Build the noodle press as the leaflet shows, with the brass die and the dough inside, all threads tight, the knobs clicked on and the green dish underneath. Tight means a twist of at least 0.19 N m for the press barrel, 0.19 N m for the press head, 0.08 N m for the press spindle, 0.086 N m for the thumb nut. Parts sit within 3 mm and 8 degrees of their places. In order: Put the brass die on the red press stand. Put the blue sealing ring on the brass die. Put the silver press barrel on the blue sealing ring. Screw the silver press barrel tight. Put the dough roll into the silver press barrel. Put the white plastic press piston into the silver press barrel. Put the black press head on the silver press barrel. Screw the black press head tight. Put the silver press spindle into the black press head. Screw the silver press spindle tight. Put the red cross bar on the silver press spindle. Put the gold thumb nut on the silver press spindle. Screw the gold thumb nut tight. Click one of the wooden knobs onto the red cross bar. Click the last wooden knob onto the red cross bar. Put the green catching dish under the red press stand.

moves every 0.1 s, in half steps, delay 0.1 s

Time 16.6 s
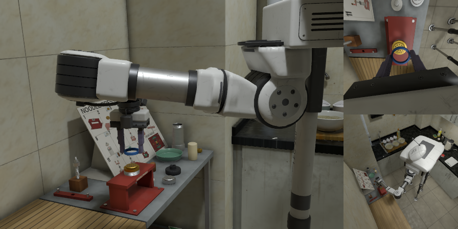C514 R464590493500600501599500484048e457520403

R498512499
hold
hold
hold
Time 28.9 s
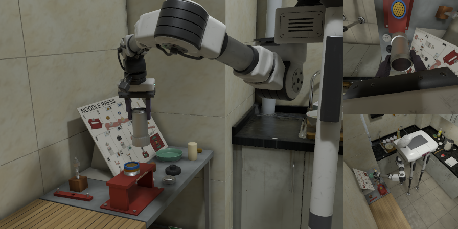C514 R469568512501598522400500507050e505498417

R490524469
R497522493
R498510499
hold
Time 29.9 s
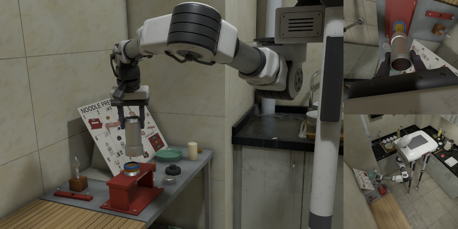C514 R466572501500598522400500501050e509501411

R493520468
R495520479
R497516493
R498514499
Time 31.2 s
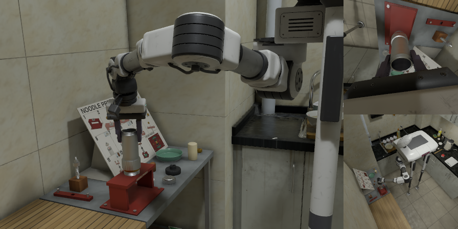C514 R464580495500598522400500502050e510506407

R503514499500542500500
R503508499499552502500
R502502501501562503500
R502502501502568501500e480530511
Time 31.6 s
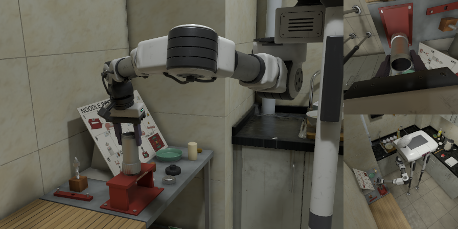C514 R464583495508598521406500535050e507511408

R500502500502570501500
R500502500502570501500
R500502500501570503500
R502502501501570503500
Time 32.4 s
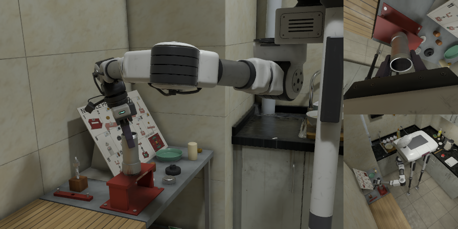C514 R464583495522597505479500598050e499518416

R502502501500570500500
R501500503500570500500
R501500503500570500500
R501500503500570500500e488510514
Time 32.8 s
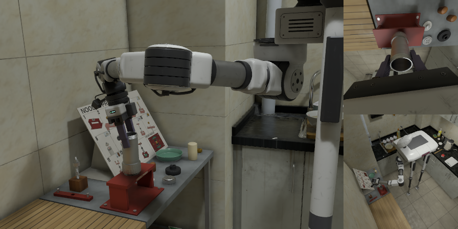C514 R464583495521597494528500596050e495518420

R501500503500570500500
R501500503500570500500
R501500503500568500500
R501500503500568500500
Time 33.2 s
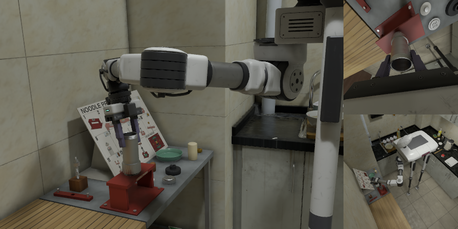C514 R464583494516597484571500570050e493520422

R501500503500570500500
R501500503500570500500
R501500503500566500500
R502500504500542500500
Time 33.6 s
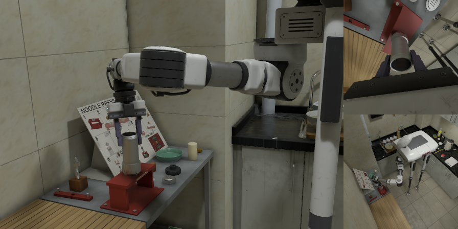C514 R464583494507598479596499528050e493519423

hold
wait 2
R502502504500500500510
R502502504500500500508
hold
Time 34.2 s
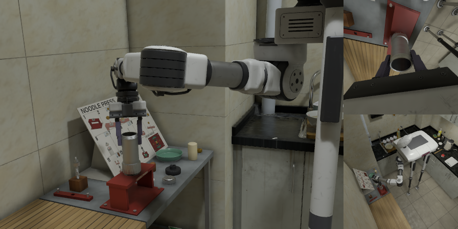C514 R464583494503598478600499509050e493519423

hold
hold
hold
R501500498503478502500
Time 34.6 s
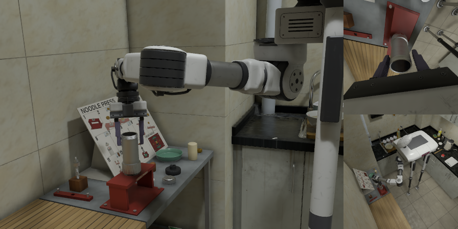C514 R464584495503598478600499509058e493519423

R503502499514438505500
R502502501522408508500
R499502502522398510500
R499502502517398514500e527514460
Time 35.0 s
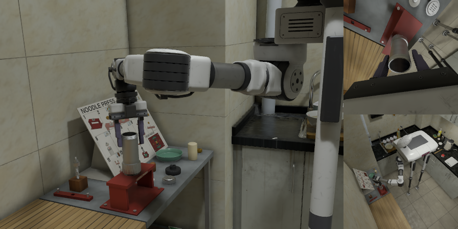C514 R464584495506599488589500545058e496521419

R499502502513398513500
R497500501508398510500
R498500499503398507500
R500500500501398503500
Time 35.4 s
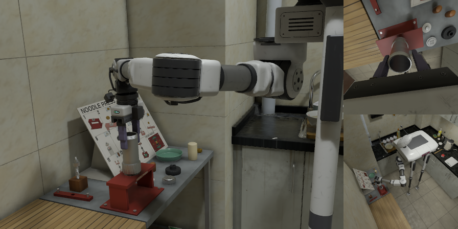C514 R464584495501600500536500593058e500522413

R500500500502398501500
R500500500500398500500
R500500500500396500500
R500500500501396498500
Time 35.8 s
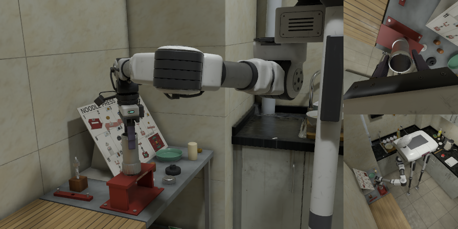C514 R464584495500600500464500593058e501518413

R500500500503398499500
R500500500500398500500e502490501
R500500500500398500500
R500500500500420500484
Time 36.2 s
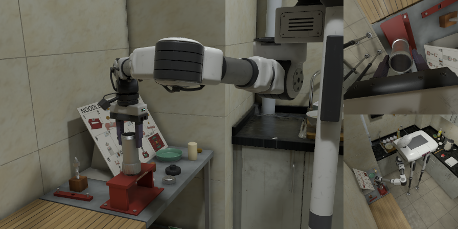C514 R464584495500600501415499553058e501515413

R500498500500458500500
R500500500
hold
hold
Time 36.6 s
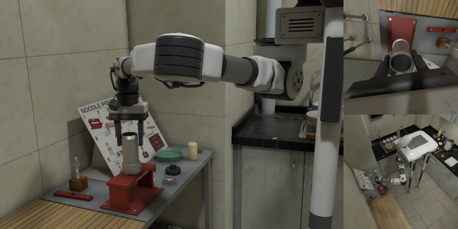C514 R464584495500600500400500509050e501514414

hold
R502500501500524500500
R502500501500568500490
R500502500499600502500
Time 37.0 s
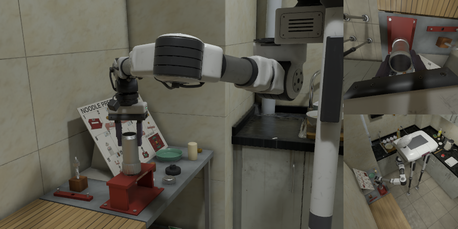C514 R464584495500600500401500515050e501514414

R500502500499612502500
R500502500499612502500
R500502500500612500500e499522494
R500502500500612500500
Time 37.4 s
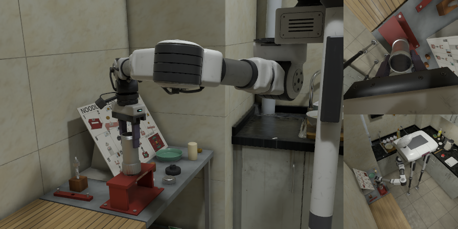C514 R464584495500600500438500578049e501517413

R500502500500614500500
R500502500500612500500
R499500502500612500500
R499502502500612500500
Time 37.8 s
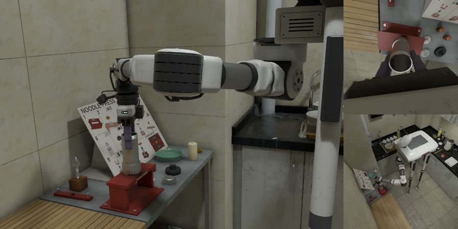C514 R464584495500600500514500599049e501521413

R501502503500612500500
R501502503499612502500e497518501
R501502503499614502500
R501502503499614502500
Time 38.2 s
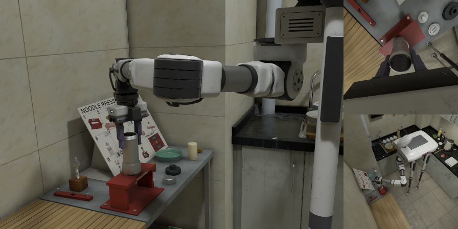C514 R464584495500600500574499567049e500523412

R501500503499612502500
R501502503499612502500
R502502504499612502500
R502502504499612502500
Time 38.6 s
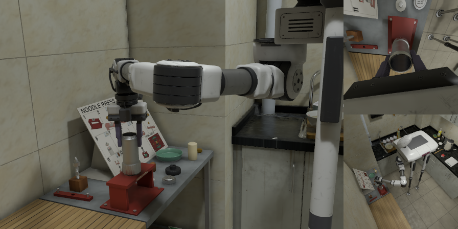C514 R464584495501600500598499482049e500526412

R502502504499612502500e498516499
R503502502499614502500
R503502502499614502500
R503502502499612502500
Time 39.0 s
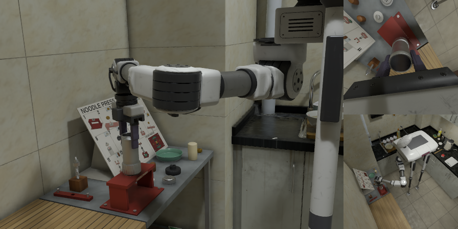C514 R463584495501600500556500417049e500528412

R503500502500612500500
R503502502500612500500
R504502501500612500500
R504502501498614499500e498510503
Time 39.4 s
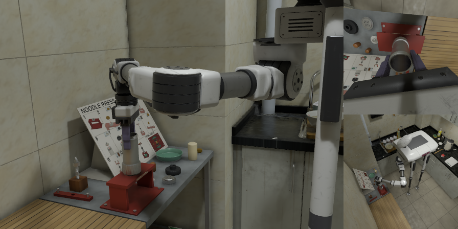C514 R463584495500600500479500402049e500529412

R504502501497614501500
R504500501499588502500
R503500499499544502500
hold
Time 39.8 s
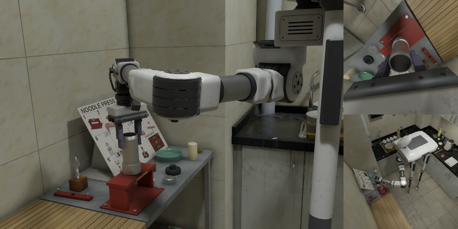C514 R463585495500600500418500443049e500531412

R503500499499502502500
hold
hold
R503500499499500502510
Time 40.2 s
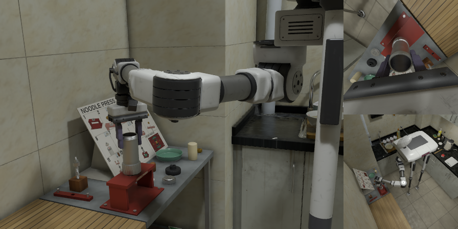C514 R463585495500600500414500448049e500531412

R503500499499498502508
hold
hold
R500500500499500502500
hold
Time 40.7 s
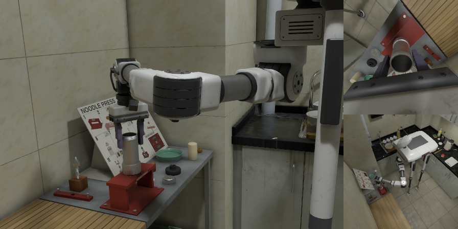C514 R464584495500600500415500448057e500531412

R500500500500476500500
R500500500500432500500
R500500500500398500500
R500500500500388500500
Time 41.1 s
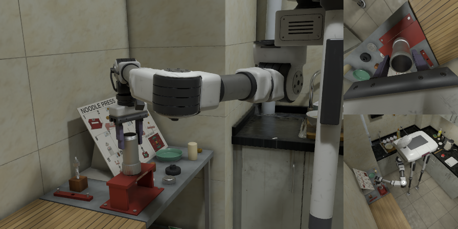C514 R464585495500600500434500425057e500530412

R500500500503386499500
R500500500503386499500
R500500500500386500500
R500500500500388500500
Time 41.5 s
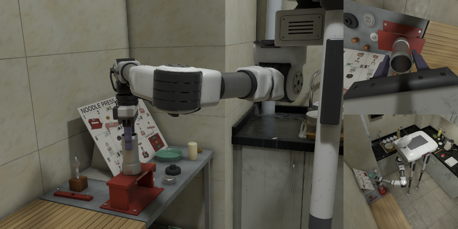C514 R464585495500600500510500400057e500528412

R500500500500388500500e500496500
R500500500503386499500
R500500500503386499500
R500500500500386500500
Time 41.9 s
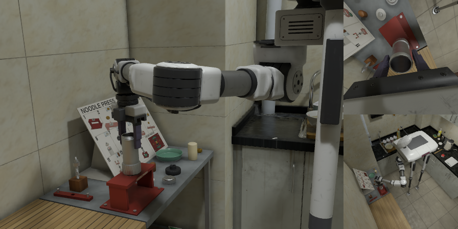C514 R464585495500600500572500431057e500526412

R500500500500386500500
R500500500500388500500
R500500500500388500500
R500500500502386501500
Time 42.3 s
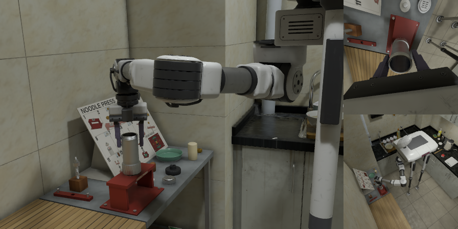C514 R464585495500600500599500515057e500523413

R500500500502386501500
R500500500502386501500
R500500500501386498500
R500500500501388498500e502490501
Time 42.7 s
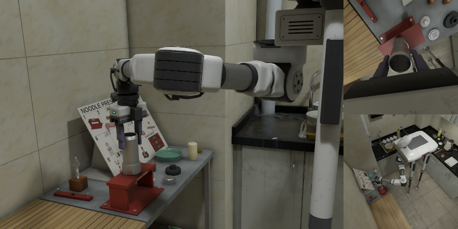C514 R464585495500600500556500583057e501520413

R500500500500388500500
R500500500500386500500
R500500500502386501500
R500498500502386501500
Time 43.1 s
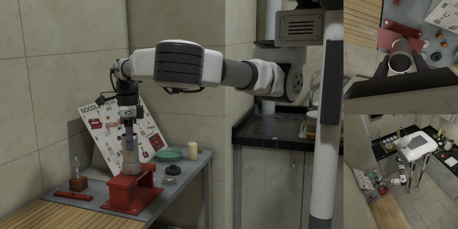C514 R464585495500600500479500598057e501516413

R500500500500386500500
R500500500500388500500e501482506
R500500500500388500500
R500500500503386499500
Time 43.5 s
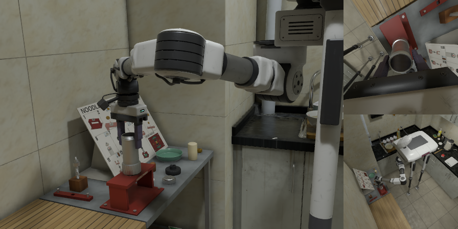C514 R464585495500600500414500552057e502512414

R500500500502410501500
R500500500500454500500
hold
hold
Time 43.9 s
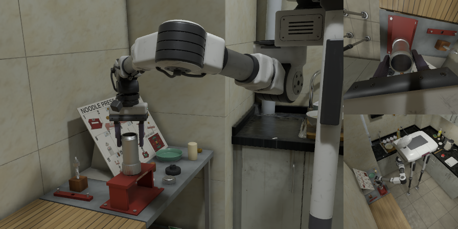C514 R464585495499600500400499503057e502508415

R500500500500500500485
hold
hold
hold
hold
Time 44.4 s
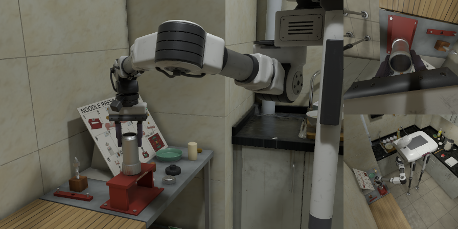C514 R464585495500600500400500503050e502508415

hold
R501500498500526500500
R501500498500568500490
R501500498499600502500
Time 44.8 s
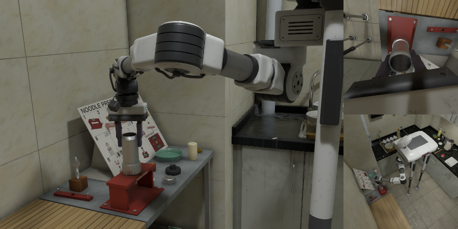C514 R464585495500600500401500515050e502509415

R500500500499612502500
R500500500499612502500e498530489
R500500500500612500500
R500500500500612500500
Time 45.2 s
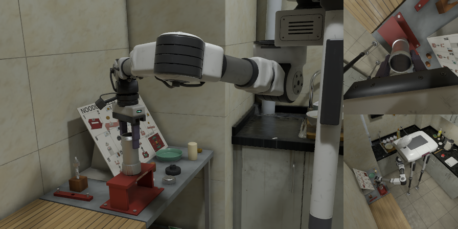C514 R464585495500600500441500581050e502513414

R500500500500612500500
R500500500500612500500
R499500502500612500500
R499500502500612500500
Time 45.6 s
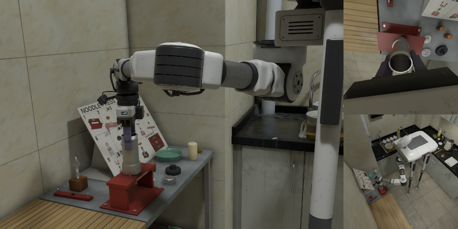C514 R464585495500600500518500598049e501518413

R499500502500612500500
R501500503500612500500
R501500503500612500500
R501500503500612500500
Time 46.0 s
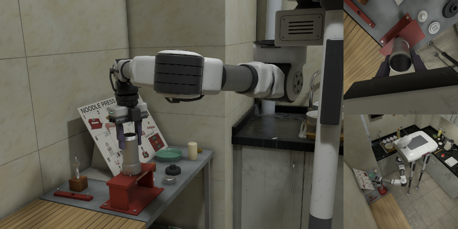C514 R464585495500600500583500556049e501521412

R501500503499612502500
R501500503499612502500e496516502
R502500504499614502500
R502500504499614502500
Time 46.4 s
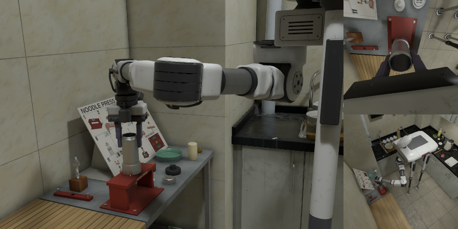C514 R464585495501600500598499479049e501524412

R502500504499612502500
R502500504500612500500
R503500502500612500500
R503500502500612500500
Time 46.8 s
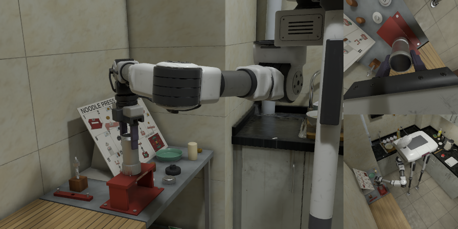C514 R463585495500600500561500421049e500526412

R503500502500614500500e499518497
R503500502500614500500
R503500502500612500500
R504500501499612502500
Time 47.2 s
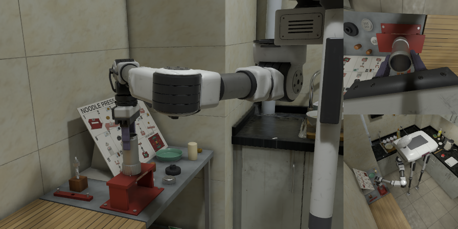C514 R463585495500600500475500403049e500529412

R504500501499612502500
R504500501497588501500
R503500499497546501500
hold
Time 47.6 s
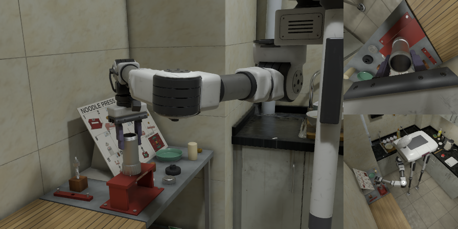C514 R463585495500600501422500438049e500530412

hold
hold
R503500499497500501510
R503500499497500501508
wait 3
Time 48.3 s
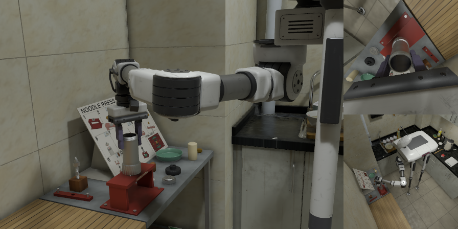C514 R463585495500600500418500443049e500530412

hold
R500500500500476500500
R500500500502432501500
R500500500502400501500e502502497
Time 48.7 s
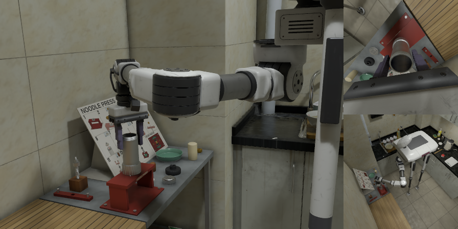C514 R464585495500600500421500439057e500530413

R500500500500388500500
R500500500501388498500
R500500500501388498500
R501500498500388500500
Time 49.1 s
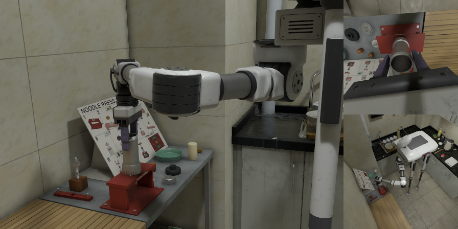C514 R464585495500600500475500403057e500529412

R500500500500388500500
R500500500500388500500
R500500500502388501500
R500500500502388501500
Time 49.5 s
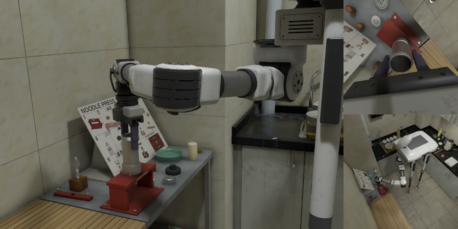C514 R464585495500600499561499420057e500527413

R500500500503388499500
R500500500501388498500
R500500500500388500500
R500500500500388500500
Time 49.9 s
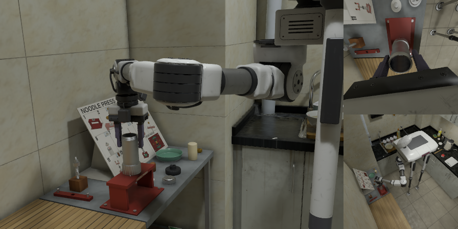C514 R464585495500600500599500489057e500524412

R500500500502388501500e503492499
R500500500502388501500
R500500500500388500500
R500500500500388500500
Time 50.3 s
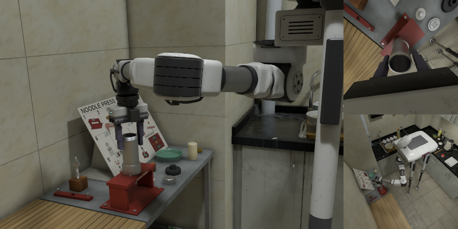C514 R464585495500600500577500564057e501522413

R500500500502388501500
R500500500503388499500
R500500500501388498500
R500500500500388500500e501486503
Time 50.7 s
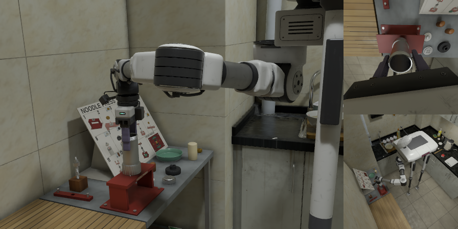C514 R464585495500600500508500600057e501518413

R500500500500388500500
R500500500500388500500
R500500500500386500500
R500500500502388501500
